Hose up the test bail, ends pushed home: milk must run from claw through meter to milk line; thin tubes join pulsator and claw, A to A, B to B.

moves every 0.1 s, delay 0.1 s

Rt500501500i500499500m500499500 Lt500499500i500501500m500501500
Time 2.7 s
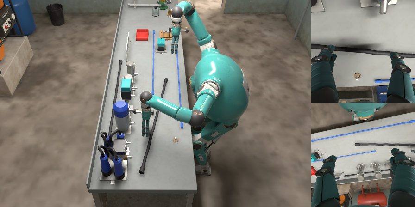C545 R535774658500600501485501401126t500425646i512574647m488574647e559743723 L489844545500600500514500599126t500575645i512426647m488426647e556795514

Rt500509500i500491500m500491500 L502497500t500491500i500509500m500509500
Rt500512500i500488500m500488500 L506491499t500488500i500512500m500512500
Rt500511500i500489500m500489500 L513481498t500489500i500511500m500511500
Rt500508499i500490499m500490499 L520470497t500492500i500511500m500511500
Rt500507500i500489500m500489500 L522466497t500493500i500511500m500511500
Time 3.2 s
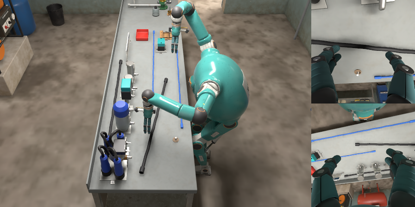C545 R534774658500600501485501401106t500437646i512561647m488561647e559743723 L493838544500600500514500599107t500563646i512438647m488438647e560791515

Rt500506500i500489500m500489500 L519471498t500494500i500511500m500511500
Rt500506500i500488500m500488500 L514480499t500494500i500511500m500511500
Rt500507500i500489500m500489500 L508487499t500494500i500511500m500511500
Rt500508500i500489500m500489500 L504493499t500493500i500511500m500511500
Rt500508500i500488500m500488500 Lt500492500i500511500m500511500
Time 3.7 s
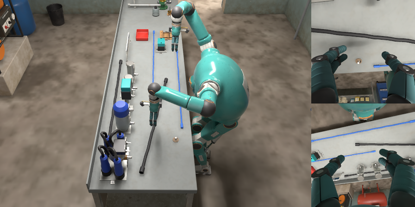C545 R535774658500600501485501401080t500447646i512544647m488544647e559743723 L501826543500600500514500599082t500554646i512455647m488455647e570779517

Rt500509500i500488500m500488500 Lt500491500i500512500m500512500
Rt500509500i500489500m500489500 Lt500491500i500511500m500511500
Rt500509500i500495500m500495500 Lt500491500i500505500m500505500
Rt500510500i500496500m500496500 Lt500491500i500505500m500505500
Ri500499500m500499500 Lt500489500 B493503507
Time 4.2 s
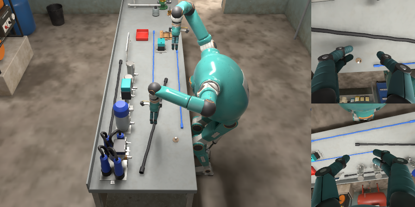C545 R535774658500600501485501401053t500460646i512531647m488531647e559743723 L501826543500600500514500599055t500541646i512468647m488468647e570779517

Rt500507499i500492499m500492499 Lt500494499i500507499m500507499 B479507521
Rt500502500i500499500m500499500 Lt500498500i500501500m500501500 B466511535
Rt500505499i500497499m500497499 Lt500497500 B460513541
Rt500503500i500503500m500503500 Lt500497500i500498500m500498500 B463512537
Ri500502500m500502500 B475508524
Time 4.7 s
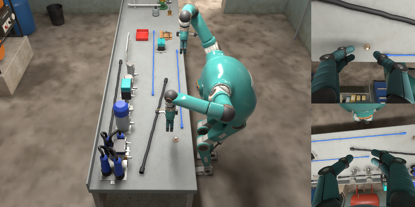C545 R548774643499600501496501400041t500468645i512527646m488527646e564743712 L527826525500600500504500600044t500533646i512472647m488472647e593779509

hold
hold
hold
hold
hold
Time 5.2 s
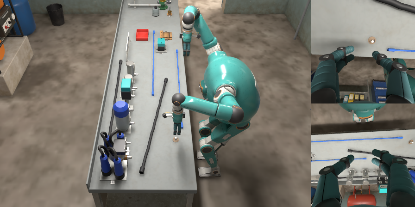C545 R550774640500600500498500400041t500470645i512529646m488529646e567743708 L532826522500600500501500600043t500531646i512471647m488471647e605779505

hold
hold
hold
hold
hold
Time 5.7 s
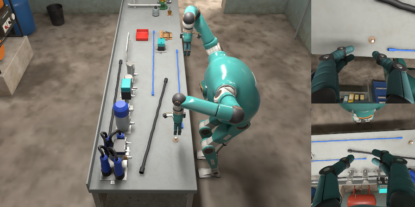C545 R551774640500600500498500400041t500470645i512529646m488529646e567743708 L533826522500600500501500600043t500531646i512471647m488471647e605779505

hold
L500501502501500500500
L499502505502500500500
L499503508504499500500
L499504513506498500500
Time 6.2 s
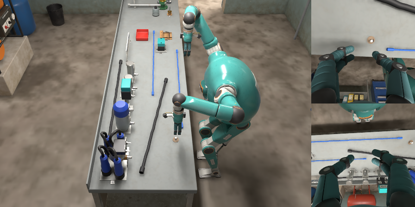C545 R551774640500600500498500400041t500470645i512529646m488529646e567743707 L533826523500600502501498600043t500531646i512471647m488471647e605779505

L500505517508498501500
L499506521510497501500
L499506524513496500500
L499506528515495500500
L499504531516494500500e503496502
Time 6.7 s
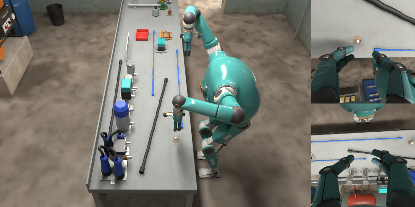C545 R551774640500600500498500400041t500470645i512529646m488529646e567743707 L532829535499598521495479598043t500531646i512471647m488471647e605779505

L499502534518492499500e503496502
L499501536520490498500e503498501
L497498536521488497500e503499501
L496495537522486496500
L494492537524483495500
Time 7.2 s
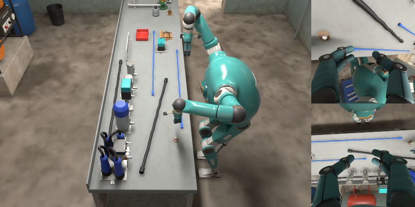C545 R551774640500600501498500400041t500470645i512529646m488529646e567743707 L532829555496585553476447582043t500531646i512471647m488471647e607778506

L491488534525481495500
L487484530526479494500
L483481526526477492500
L479478520526476492500
L476475513526474492500
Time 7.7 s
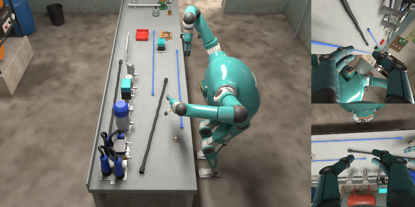C545 R551774640500600500498500400041t500470645i512529646m488529646e567743707 L525820572477554581445424535043t500531646i512471647m488471647e609778506

L473473505526472492500
L470473496525471492500e509497502
L468473487525470492500e510497502
L468474480524469492500
L470476473523468491500
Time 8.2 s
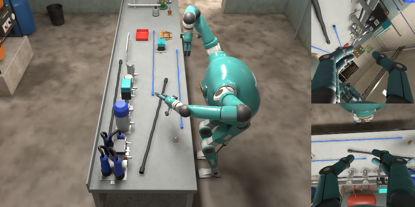C545 R551774640500600501498500400041t500470645i512529646m488529646e567743707 L508805571439521576433434465043t500531646i512471647m488471647e613777506

L473481468523468489500
L477490466522469487500
L481499469521472484500
L485507474520475482500e495511494
L488513480520478481500e490515491
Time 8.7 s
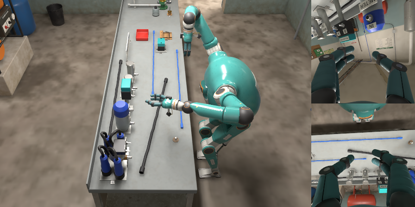C545 R551774640500600500498500400041t500470645i512529646m488529646e567743707 L494799553410517539457475413043t500531646i512471647m488471647e617780505

L493519486519481479500e487514492
L497523490516482478500e485511494
L502526495513484478500e483510495
L506525497510486478500e483508496
L510523498506488478500e484504498
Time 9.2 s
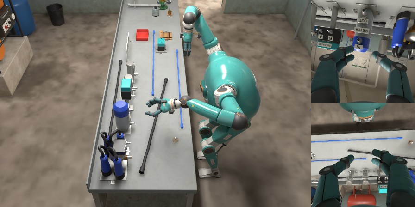C545 R551774640500600500498500400041t500470645i512529646m488529646e567743707 L492812547413545518488515402043t500531646i512471647m488471647e609787501

L515522498503491478500e485504499
L520520497501493479500e488504499
L523516497499495480500e490504499
L526514496497497480500
L528511496496499480500
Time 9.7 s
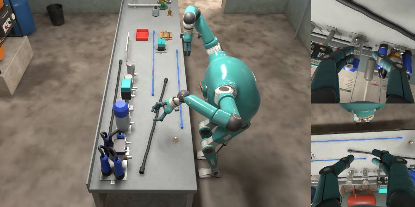C545 R551774640500600501498501400041t500470645i512529646m488529646e567743708 L503823546435575508509518402043t500531646i512471647m488471647e603789500

L529507496495501481500
L528505496496502483500
L528504495496503484500
L527502496496504485500
L525500497497505486500
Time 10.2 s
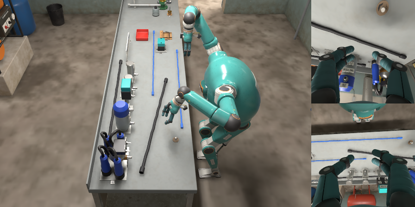C545 R551774640500600500498500400041t500470645i512529646m488529646e567743707 L519827543462593502510506401043t500531646i512471647m488471647e601789501

L523499497498505488500
L520499497498505490500
L517498497498504491500
L514498498498503493500
L511498499499503495500
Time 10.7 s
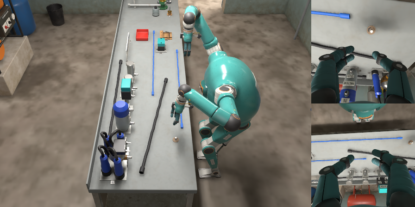C545 R551774640500600501498501400041t500470645i512529646m488529646e567743707 L531826541481598501502501400043t500531646i512471647m488471647e601789501

L507499499500502496500
hold
L501500500
hold
hold
hold
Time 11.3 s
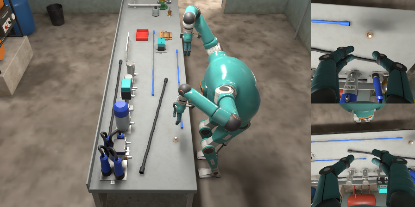C545 R551774640500600501498500400041t500470645i512529646m488529646e567743707 L533826541486599500500500400043t500531646i512471647m488471647e601789501

hold
R501501498499499499500
R502502496497498498500
R504502494496497498500
R506502491494496497500e500501504
R508503488492495495500e500501505
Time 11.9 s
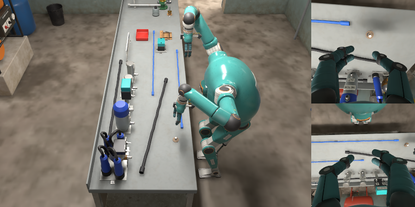C545 R553775638502600496502496400041t500470645i512529646m488529646e566744708 L533826541486599500500500400043t500531646i512471647m488471647e601789501

R509503487490494494500e499502506
R510502484488493493500e498504508
R512501482486493493500e497504508
R514499480484493492500e496505510
R516496479482493491500e496506511
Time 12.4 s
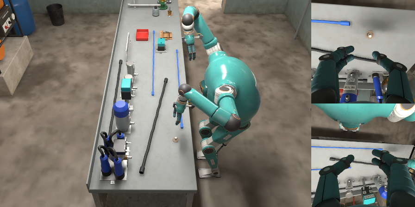C545 R559776628515596475512473404041t500470645i512529647m488529647e566745711 L533826541486599501500500400043t500531646i512471647m488471647e601789501

R516494478481493490500e496506511
R516490477479494490500e497506512
R515486477477496490500e497507513
R513482478476498490500e496509514
R510477478475500490500e496509514
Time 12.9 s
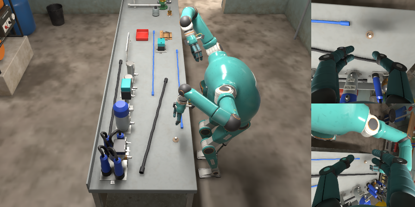C545 R567770615535575444514436424041t500470645i512529647m488529647e564748717 L533826541486599501500500400043t500531646i512471647m488471647e601789501

R506474479474502489500e496509515
R500472482474505489500e497509515
R493470485474508489500e498510516
R486470488475511490500e497511516
R478472492477515490500e498510516
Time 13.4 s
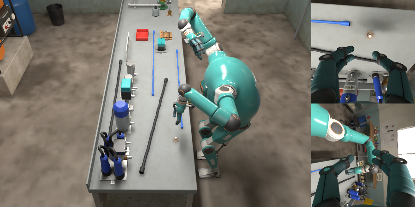C545 R567754604538533413494407463041t500470645i512529647m488529647e562753725 L533826541486599501500500400043t500531646i512471647m488471647e601789501

R470475496479518489500e499510516
R463481500482521489500e499511516
R456488505485523490500e499512516
R451496508489526489500e500511514
R447505507493527486500
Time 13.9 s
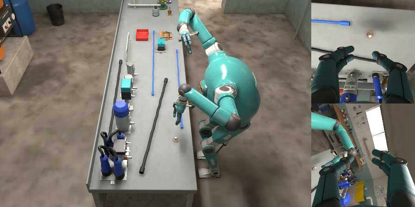C545 R547743604504496400470405503041t500470645i512529647m488529647e562758733 L533826541486599501500500400043t500531646i512471647m488471647e601789501

R446513507496527483500e498505503
R446522510500528482500e497503501
R448531516503528483500e497503501
R452539523506528483500e498503502
R457546528508528482500e498504501
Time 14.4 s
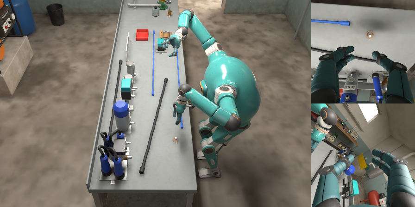C545 R518754611453500412451417526041t500470645i512529647m488529647e561762736 L533826541486599501500500400043t500531646i512471647m488471647e601789501

R464550532511527483500e498503501
R471554535514525483500e497503500
R475558538516524480500e494504498
R479563538517522477500e490507494
R487563538519519476500e488508493
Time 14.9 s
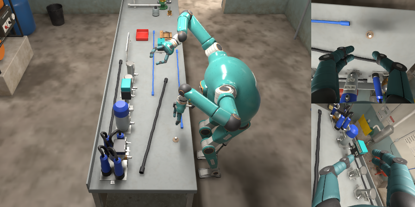C545 R500785631425539446438430535041t500470645i512529647m488529647e559764736 L533826541486599500500500400043t500531646i512471647m488471647e601789501

R498562538521517475500e487508492
R508556537521514475500e488507492
R516551535520510475500e488509493
R522543533520507476500e489509494
R526536532519505476500e490509494
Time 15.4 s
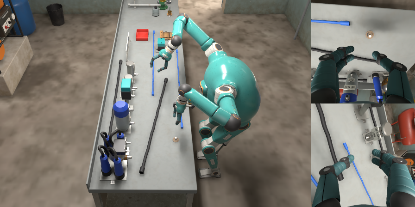C545 R504817652446583487418451531041t500470645i512529647m488529647e552769733 L533826541486599500500500400043t500531646i512471647m488471647e601789501

R527529529518503477500e491508494
R527521525516502479500e492507495
R527517523514501481500e492508495
R524512520513499482500e493507496
R521508517511499484500e494506496
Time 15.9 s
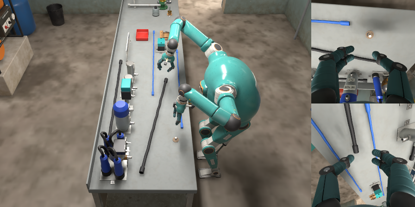C545 R520830667483597515405479523041t500470645i512529647m488529647e548774731 L533826541486599501500500400043t500531646i512471647m488471647e601789501

R518505514509499486500e495506497
R515502512507498489500
R512501509506498491500
R508501506504499494500
R505501503502500496500
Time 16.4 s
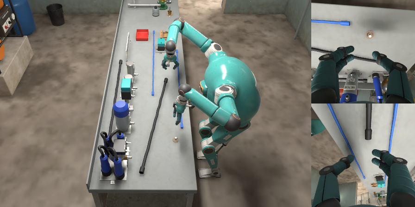C545 R529832674504596529402498519041t500470645i512529647m488529647e546776730 L533826541486599500500500400043t500531646i512471647m488471647e601789501

R502500502501500498500
hold
R500500500
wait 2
R499501500 L498501498500498500500
R499502499 L495502494500496500500
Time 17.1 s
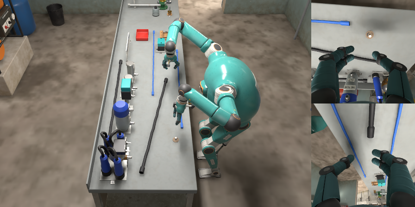C545 R530832675506595530402500519041t500470645i512529647m488529647e545776730 L533826541486599500500500400043t500531646i512471647m488471647e601789501

R498504499e501496498 L490504488501491501500
R496506498e502494498 L485507482502485502500
R495506498 L482508477502482503500
R496507498500501500500 L481509476502482503500
R495507498 L481508476502482504500
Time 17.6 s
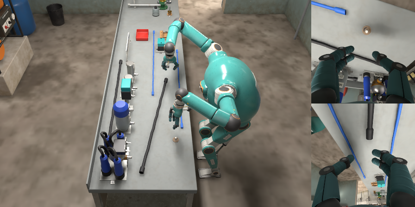C545 R529834674506595530402500519041t500470645i512529647m488529647e545775728 L528828535484599500517503401043t500531646i512471647m488471647e601789501

R495507498 L480508476501482504500
R495507498 L479508475501482503500
R495507498 L479509474501482503500
R495507498 L479509474500482504500
R495506498500501500500 L478508474500481504500
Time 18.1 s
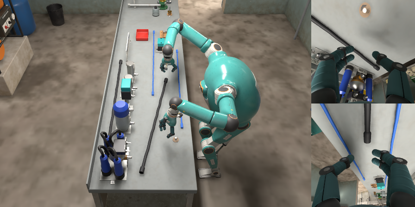C545 R526838673506595530402500520041t500470645i512529647m488529647e543777727 L516833520479598496552508415043t500531646i512471647m488471647e598790501

R495506498 L478508473500481504500
R495507498 L477508473500482504500
R495507498 L478508473500482504500
R495507498 L478508473499482504500
R496507498 L477509472499481504500
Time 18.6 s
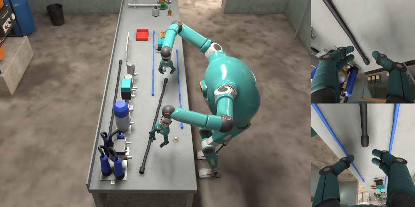C545 R523842672506595530402500521041t500470645i512529647m488529647e542779726 L503837505474596489577513437043t500531646i512471647m488471647e591792501

R496507499500501500500 L476510473499481504500
R496507499 L476510472499482504500
R496508499 L476510471498482504500
R497507499 L478511473498484503500
R498506499 L481511478498488503500e479504507
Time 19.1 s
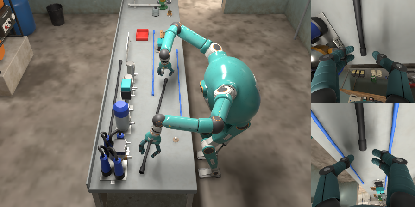C545 R521846671507595530402500521041t500470645i512529647m488529647e540782724 L490843489474594478593518467043t500531646i512471647m488471647e579796503

R499504499e500499499 L486509483499492502500
R500502500 L491506490499496501500
L496504495499498501500
L499503498
hold
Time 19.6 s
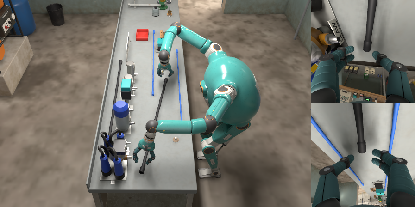C545 R520848671507595530402500521041t500470645i512529647m488529647e540782724 L483847481475593473596520480043t500531646i512471647m488471647e572798506

R500500500
hold
R500504499 L500504499
R501509498500499500500 L501509499
R502516497 L502516498501499500500
R503521496500499500500 L502521497
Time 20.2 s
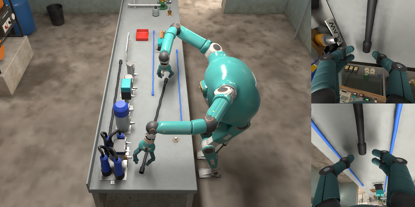C545 R520850671506595530402500520041t500470645i512529647m488529647e539783724 L484850481474593473596521480043t500531646i512471647m488471647e572799506

R502521497500499500500 L501522498
R500518499 L501518499
R500513500 L500513500
R501510501 L500509500
R500506501 L499505500
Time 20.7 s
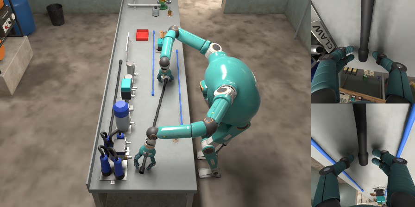C545 R521860670506595531402500520041t500470645i512529647m488529647e537788722 L484859480475593473596521481043t500531646i512471647m488471647e573801505

R500503501 L499503499
L500502499
R500502500 L500502499
R500502500
R500502501t500501500i500499500m500499500 Lt500498500i500502500m500502500
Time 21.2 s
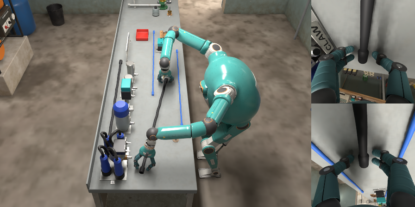C545 R521862670506595530402500520041t500470645i512529647m488529647e537789723 L484860480475593473596521481042t500530645i512471647m488471647e572802505

Rt500505500i500495500m500495500 Lt500495500i500505500m500505500
hold
Rt500505500m500495500 Lt500495500i500505500m500505500
R500501500t500505500i500495500m500495500 Lt500496500i500505500m500505500
Rt500505500m500495500 Lt500496500i500505500m500505500
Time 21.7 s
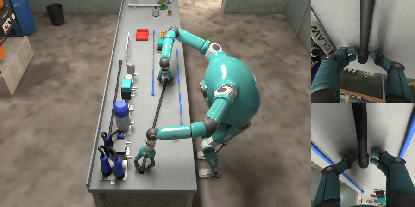C545 R521862670506595530402500520032t500475645i512525646m488524646e537789723 L484861480475593473596521481031t500524645i512476647m488476647e572802505

Rt500505500i500495500m500495500 Lt500496500i500505500m500505500
Rt500505500i500496500m500495500 Lt500496500i500505500m500505500
Rt500502500i500496500m500498500 Lt500496500i500505500m500505500
Rt500499500i500496500m500501500 L500501500t500501500i500505500m500500499
Ri500496501 Li500502500
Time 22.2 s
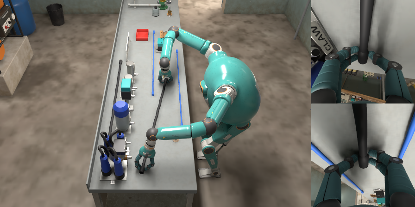C545 R521862670506595530402500520023t500480646i512520646m488520647e537789723 L484861480475593473596521481021t500520646i512483647m488481647e572802505

R500502500i500496501 L499502500t500489496i500507497m500509497
Ri500496500m500499500 Lt500475489i500517492m500520493
Ri500495500 Lt500465480i500527486m500529487
R501502500i500494500 Lt500465480i500527486
L500502499m500528487
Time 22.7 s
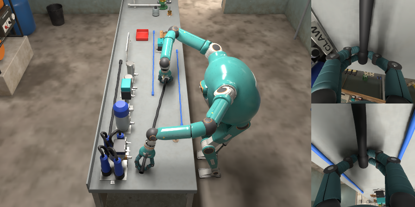C545 R521862670505595530402499520023t500478646i512517647m488520647e537789723 L484861480475593473596521481017t500518644i512484646m488483646e572802505

R501501500t500511496i500493497m500492497
Rt500525489i500482492m500481493 Lt500467481
Rt500534482i500474487m500474488
Rt500528486i500479490m500479491
Rt500529485i500477489m500477490
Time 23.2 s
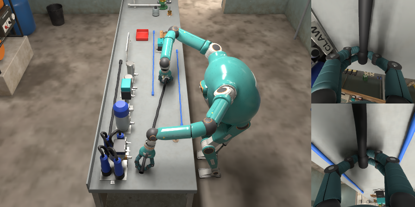C545 R521862670506595530402500520017t500481645i512515646m488518646e537789723 L484861480474593473596521481017t500517644i512484646m488482646e572802505

Rt500531483i500475488m500475489
Rt500525488i500480491m500480492
hold
R500496500 L500496500
R500489500500499500500 L500489500501501499500
R500475501499495501500 L501474500501504500500
R500463503499491501500 L504461502501507500500
R501463505499487500500i500479491 L505461504501510500500
